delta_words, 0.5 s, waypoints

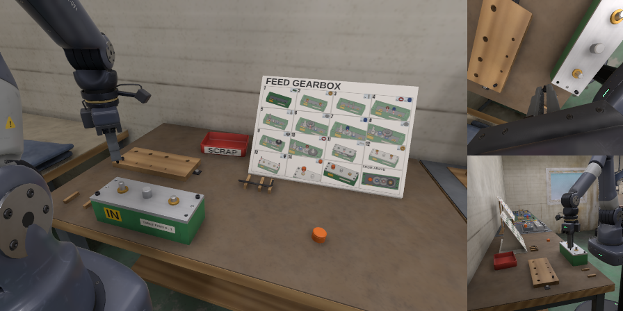R -275 273 494, 0 100 0, 48 0 -88, 9. Base. Camera 394, 1 48 88, 100 -2 0

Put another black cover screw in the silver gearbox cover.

R right 3 down 4 near 25 ccw 40 close 8 B500500500
